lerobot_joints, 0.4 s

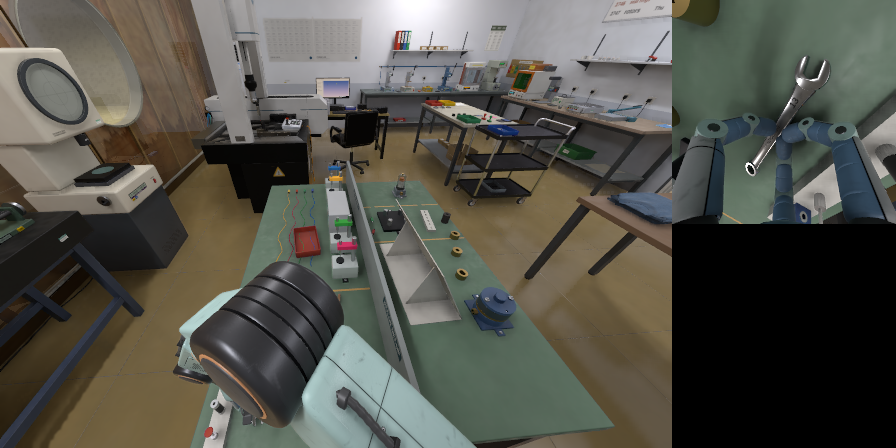R joints -60 47 98 -21 44 -14, 267 406 6, 8 -21 -97, 0 98 -22, 4, tips 0 -18 136, 6 3 132, -5 3 133. Torso joints 309. Base. Camera 56 207 725, 79 -3 -62, -3 -100 0
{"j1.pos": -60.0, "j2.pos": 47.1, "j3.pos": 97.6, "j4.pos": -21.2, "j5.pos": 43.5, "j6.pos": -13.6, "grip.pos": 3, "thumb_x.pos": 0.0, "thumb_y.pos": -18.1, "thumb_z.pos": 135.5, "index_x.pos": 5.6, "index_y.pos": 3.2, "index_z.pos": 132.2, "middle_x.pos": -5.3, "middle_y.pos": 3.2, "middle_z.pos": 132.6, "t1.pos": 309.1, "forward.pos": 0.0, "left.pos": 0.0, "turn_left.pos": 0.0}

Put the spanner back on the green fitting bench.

{"j1.pos": -60.0, "j2.pos": 47.0, "j3.pos": 97.7, "j4.pos": -21.3, "j5.pos": 43.4, "j6.pos": -13.5, "grip.pos": 5, "thumb_x.pos": 0.0, "thumb_y.pos": -18.1, "thumb_z.pos": 132.0, "index_x.pos": 11.6, "index_y.pos": 6.7, "index_z.pos": 130.7, "middle_x.pos": -11.3, "middle_y.pos": 6.2, "middle_z.pos": 131.1, "t1.pos": 309.1, "forward.pos": 0.0, "left.pos": 0.0, "turn_left.pos": 0.0}
